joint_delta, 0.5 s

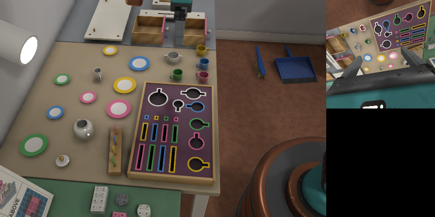R joints 15 -4 98 0 86 -15, 597 -146 280, 0 0 -100, 0 100 0, 110. Camera 560 504 731, 8 -64 -77, -99 -12 0

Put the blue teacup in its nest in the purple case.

R526497525500479448495
